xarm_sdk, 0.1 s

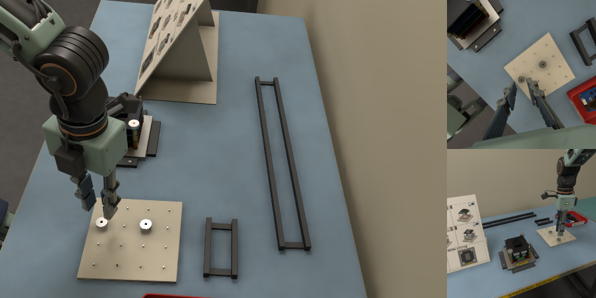R 431 -81 76, -1 0 -100, 93 -37 -1, 28. Base. Camera 585 -500 675, 6 68 -73, 100 1 9
arm.set_servo_cartesian([431.1, -81.4, 76.5, -179.4, 0.0, 68.5])
arm.set_gripper_position(175)
base.move(0.0, 0.0, 0.0)

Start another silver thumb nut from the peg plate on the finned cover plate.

arm.set_servo_cartesian([430.5, -82.7, 61.5, -179.9, 0.0, 68.7])
base.move(0.0, 0.1, 0.0)
